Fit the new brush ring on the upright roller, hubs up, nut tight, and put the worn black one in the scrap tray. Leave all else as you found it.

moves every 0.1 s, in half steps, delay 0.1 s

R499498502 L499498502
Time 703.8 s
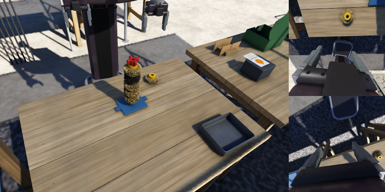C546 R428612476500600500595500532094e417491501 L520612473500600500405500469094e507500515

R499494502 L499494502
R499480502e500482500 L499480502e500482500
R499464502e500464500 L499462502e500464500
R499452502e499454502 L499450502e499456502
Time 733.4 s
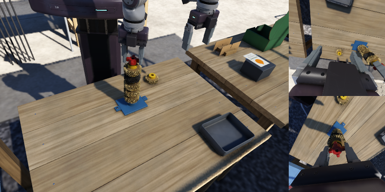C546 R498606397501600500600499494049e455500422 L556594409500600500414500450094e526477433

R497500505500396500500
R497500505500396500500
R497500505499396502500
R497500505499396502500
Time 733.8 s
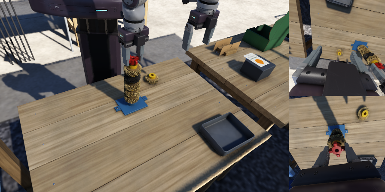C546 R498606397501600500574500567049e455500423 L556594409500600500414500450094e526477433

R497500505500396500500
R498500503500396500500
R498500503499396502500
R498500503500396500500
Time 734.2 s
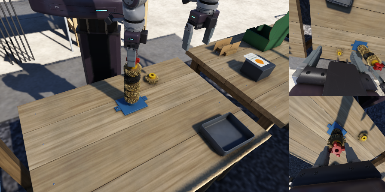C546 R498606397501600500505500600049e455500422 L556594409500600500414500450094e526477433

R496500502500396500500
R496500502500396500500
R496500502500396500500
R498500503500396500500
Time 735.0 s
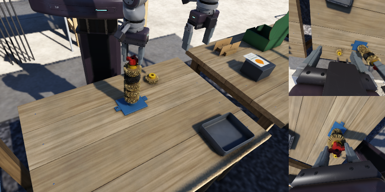C546 R498606397500600500404500527049e455500423 L556594409500600500413500450094e526477433

hold
R498500503500502500517
hold
hold
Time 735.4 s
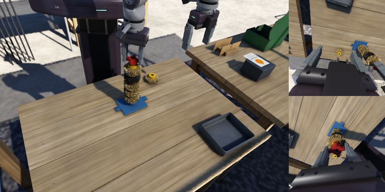C546 R498606397500600500404500527065e455500423 L556594409500600500414500450094e526477433

hold
R497498501498508499500
R497498501498546499500
R497498501500588500500
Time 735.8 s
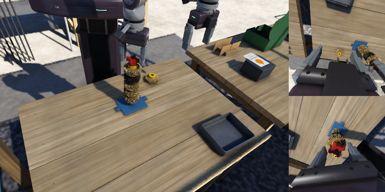C546 R498606397500600500406500533066e455500423 L556594409500600500414500450094e526477433

R499498502500608500500
R499500502500610500500
R499500502500610500500
R497498501500610500500
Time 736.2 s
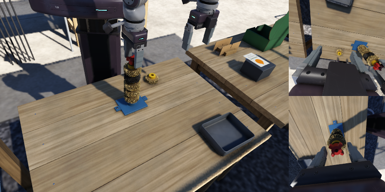C546 R498606397500600500458500591066e455500423 L556594409500600500414500450094e526477433

R496498502500610500500
R496498502500610500500
R499498502498610499500
R499498502498610499500
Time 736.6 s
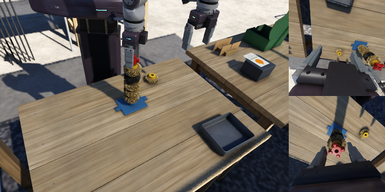C546 R498606397500600500539500592066e455500423 L556594409500600500414500450094e526477433

R498498503500610500500
R497498501500610500500
R497498501500610500500
R497498501501610498500
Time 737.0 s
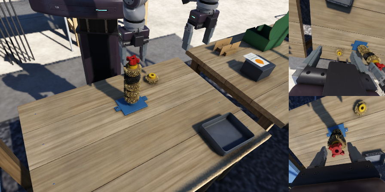C546 R498606397500600500594500533066e455500423 L556594409500600500414500450094e526477433

R499498502499610497500
R498498503500610500500
R498498503500610500500
R499498502500610500500
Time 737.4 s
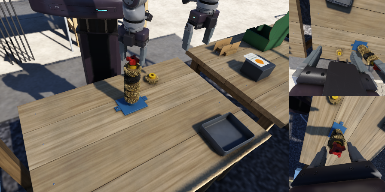C546 R498606397500600500588500453066e455500423 L556594409500600500414500450094e526477433

R497500501500610500500
R497500501500610500500
R497498501498610499500
R499498502498604499500
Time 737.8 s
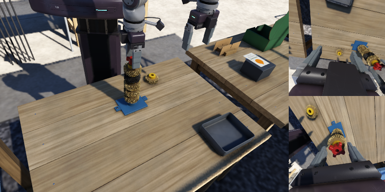C546 R498606397500600500524500403066e455500422 L556594409500600500414500450094e526477433

R498496503500574500500
R498496503500540500500
R499496502500516500500
hold
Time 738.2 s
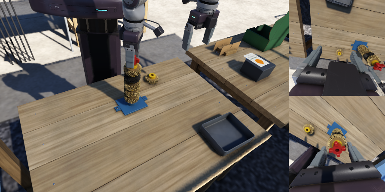C546 R498606397500600500477500403066e455500423 L556594409500600500414500450094e526477433

hold
R497500501500500500474
hold
hold
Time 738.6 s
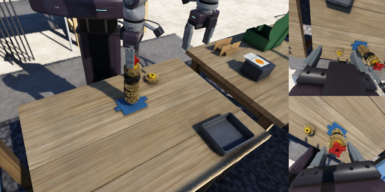C546 R498606397500600500476500403052e455500423 L556594409500600500414500450094e526477433

R498498503
R498498503498492499500
R498498503500454500500
R498498503500414500500
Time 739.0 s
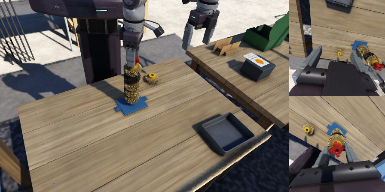C546 R498606397500600500483500401049e455500423 L556594409500600500413500450094e526477433

R498498503500396500500
R498498503500392500500
R498498503500392500500
R498498503500392500500
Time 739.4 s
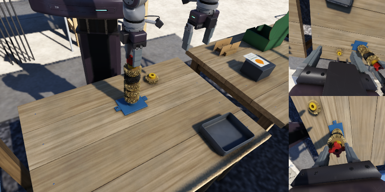C546 R498606397500600500557500418049e455500423 L556594409500600500413500450094e526477433

R498498503500392500500
R498498503500392500500
R498498503500392500500
R498498503500392500500
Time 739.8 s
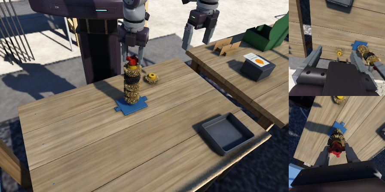C546 R498606397500600500599500485049e455500423 L556594409500600500414500450094e526477433

R498498503500392500500
R498498503500394500500
R498498503500392500500
R498498503500392500500
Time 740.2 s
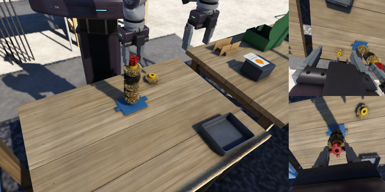C546 R498606397500600499579500561049e455500423 L556594409500600500414500450094e526477433

R498498503500392500500
R498498503500394500500
R498498503500392500500
R498498503500392500500
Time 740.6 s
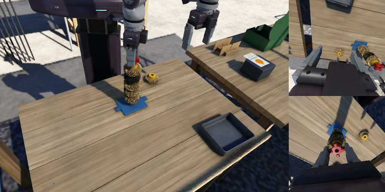C546 R498606397501600499510500600049e455500423 L556594409500600500414500450094e526477433

R498500503500392500500
R498500503500392500500
R498500503500392500500
R498500503500400500500
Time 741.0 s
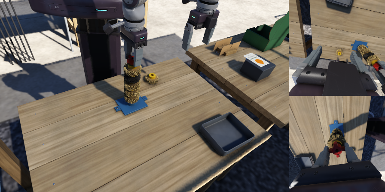C546 R498606397501600500434501575049e455500423 L556594409500600500414500450094e526477433

R498500503500438500500
hold
hold
R498500503500500500500
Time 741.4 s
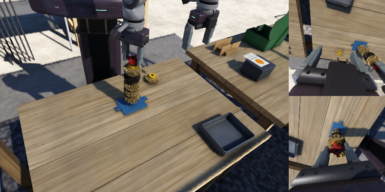C546 R498606397501600500411501545049e455500423 L556594409500600500414500450094e526477433

hold
R498500503500502500517
hold
hold
R497498501500500500500
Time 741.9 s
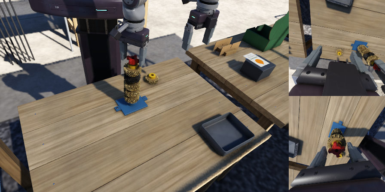C546 R498606397501600500411501545066e455500423 L556594409500600500414500450094e526477433

R497498501500506500500
R497498501500542500500
R499498502500582500500
R498498503500598500500
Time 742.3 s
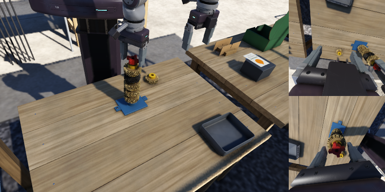C546 R498606397500600500418500557066e455500423 L556594409500600500414500450094e526477433

R498498503500600500500
R497498501500602500500
R497498501500602500500
R497498501500602500500
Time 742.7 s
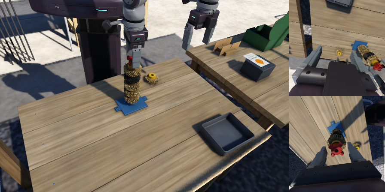C546 R498606397500600500479500598066e455500423 L556594409500600500414500450094e526477433

R498498503500602500500
R498498503500602500500
R499498502500600500500
R497498501500600500500
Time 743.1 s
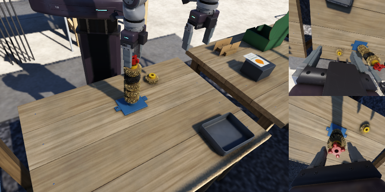C546 R498606397500600500553500585066e455500423 L556594409500600500414500450094e526477433

R497498501500602500500
R497498501500602500500
R499500502500602500500
R498500503498602499500
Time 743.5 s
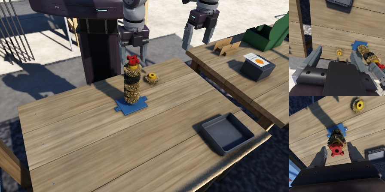C546 R498606397500600500597500525066e455500423 L556594409500600500414500450094e526477433

R498498503498594499500
R498496503500564500500
R497496501500532500500
R497498501500512500500
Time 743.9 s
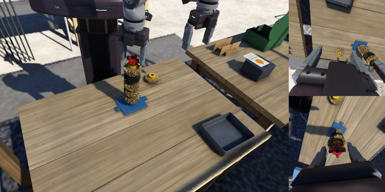C546 R498606397500600500592500461066e455500423 L556594409500600500414500450094e526477433

hold
hold
R499498502500500500474
hold
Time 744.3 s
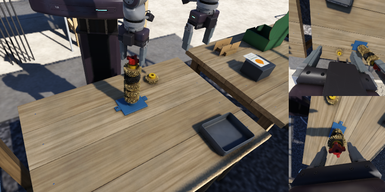C546 R498606397500600500590500456066e455500423 L556594409500600500414500450094e526477433

hold
hold
R496498502498492499500
R496498502500456500500
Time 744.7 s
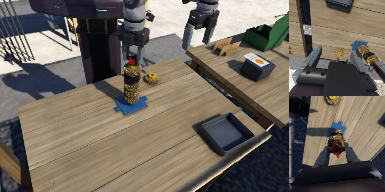C546 R498606397500600500590500456049e455500423 L556594409500600500414500450094e526477433

R496498502500418500500
R497498501501402498500
R499498502500400500500
R499498502500398500500
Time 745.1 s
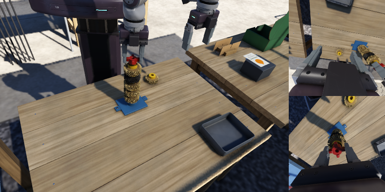C546 R498606397500600500599500515049e455500423 L556594410500600500414500450094e526477433

R499498502501398498500
R499498502500398500500
R499498502500398500500
R499498502500398500500
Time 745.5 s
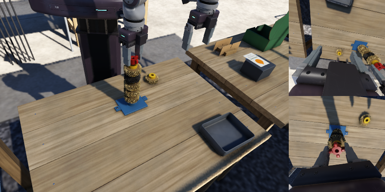C546 R498606397500600499561500579049e455500423 L556594409500600500413500450094e526477433

R499498502500398500500
R499498502500398500500
R500498504500398500500
R500498504500398500500
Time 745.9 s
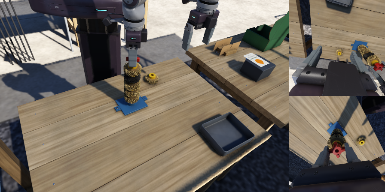C546 R497606397501600499488501599049e454500423 L556594409500600500413500450094e526477433

R500498504502398501500
R500498504500398500500
R500498504500404500500
R498494503500436500500
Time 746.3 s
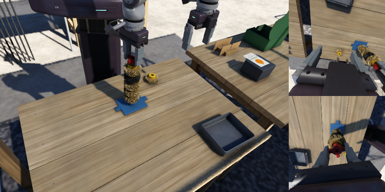C546 R498606397501600499423501563049e454500423 L556594409500600500413500450094e526477433

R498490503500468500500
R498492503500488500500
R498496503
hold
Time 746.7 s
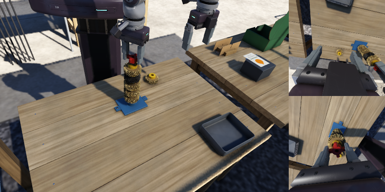C546 R498605397500600499410501544049e454499423 L556594409500600500414500450094e526477433

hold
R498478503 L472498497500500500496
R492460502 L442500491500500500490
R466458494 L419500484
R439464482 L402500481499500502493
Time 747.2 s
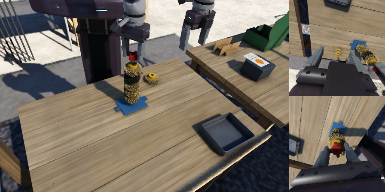C546 R497601397500600499410501544049e453496424 L550594408500600500414500450084e523476432

R416478473 L396502479
R402492469 L396502479499498502494
R398498467e452470478 L396502479e473496495
R397500469 L396502479499500502494
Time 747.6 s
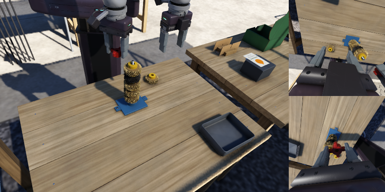C546 R481596391501600500410501544049e442489422 L529595404501600500414501449071e512474429

R396500468 L396502479
R396498468 L397504480499500502495
R393498468 L407506484
R394500467 L424508487
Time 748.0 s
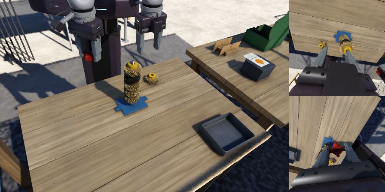C546 R459596384501600500410501544049e431484417 L508596399501600500414501449060e501474426

R396500468 L453516493
R400498468 L482522499
R413498474 L496514502
R431500479 L499504502
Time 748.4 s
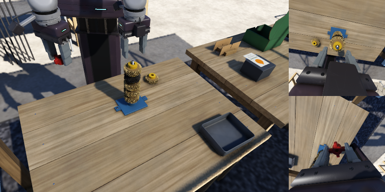C546 R437596377501600500410501544049e419482413 L497599397501600500414501449060e496476421

R460500490
hold
R497498501500500500500
hold
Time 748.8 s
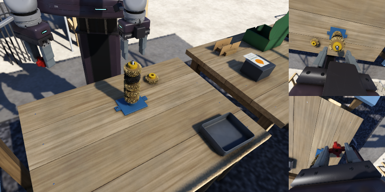C546 R427596374500600499410500544049e414481412 L497600397500600500414500449060e496477421

hold
hold
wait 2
R502498501
L499498502
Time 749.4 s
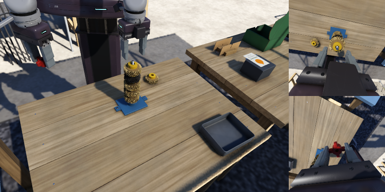C546 R427596374501600500410501544049e414482411 L497600397500600500414500449060e496477421

hold
hold
L499514502
L497530501
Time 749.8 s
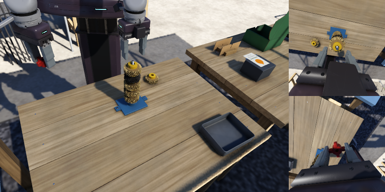C546 R428596373501600500410501544049e414482411 L497600397500600500414500449060e496477421

L497538501
L496538502
L498534503
L499526502
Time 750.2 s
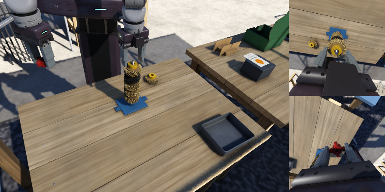C546 R428596373501600500410501544049e414482411 L497609397500600500414500449060e496482414

L499514502
hold
hold
L501498503499500502464
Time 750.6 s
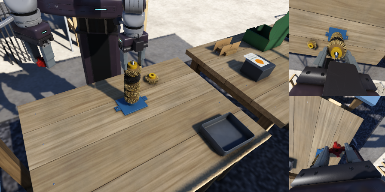C546 R428596373501600500410501544049e414482411 L497612397500600500414500449060e496486412

hold
L499498502
hold
hold
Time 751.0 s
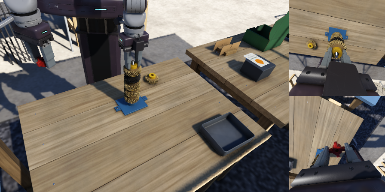C546 R428596373501600500410501544049e414482411 L497612397500600500414500449032e496486411

hold
L499468502
L501436503
L505418503
L514416504
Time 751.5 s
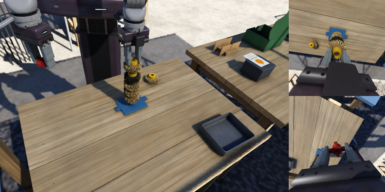C546 R428596373501600500410501544049e414482411 L497605397500600500414499449032e496480417

L544442505501500498500
L573476502
L589506500
L588526501
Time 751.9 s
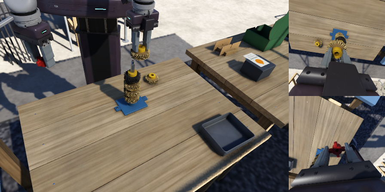C546 R427596374501600500410501544049e414482411 L505593397499600499414499450032e500473427

L575546503
L559562503
L543578502
L533590503
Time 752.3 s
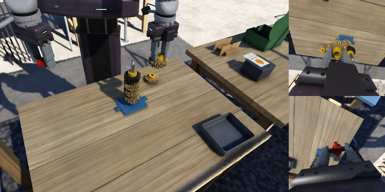C546 R428596373501600500410501544049e414482411 L522603397499600500414499449032e512480420

L527598502
L525602501
Re501500498 L522602502e536598468
Re502500497 L521602503e529600482
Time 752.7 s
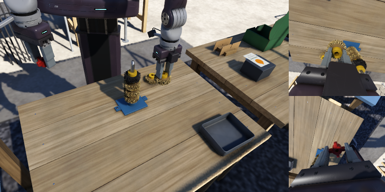C546 R428596373501600500410501544049e414482411 L528624397500600500414500449032e522498408

Re502500497 L518602501e522602490
L512600503
L508588502
L502574501
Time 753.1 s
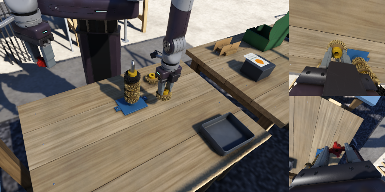C546 R428596374501600500410501544049e414481411 L532647397500600500414500449032e528520405

Re502500497 L499552502e493556512
Re503500495 L498532503498500499527e489536519
Re503500495 L498512503e495516509
hold
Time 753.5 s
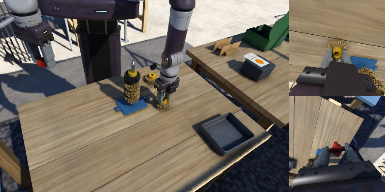C546 R428596373500600500410501544049e414481411 L533659397500600500414500449040e528532405

hold
hold
hold
hold
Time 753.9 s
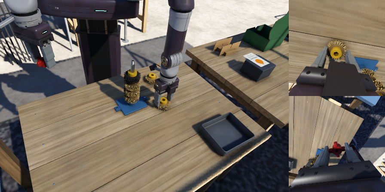C546 R428596373500600500410501544049e415481410 L533660397500600500414500449059e528533405

L499468502e487476518
Re500500500 L498436503e480444530
Re499502502 L491412504e476422528
L485400502
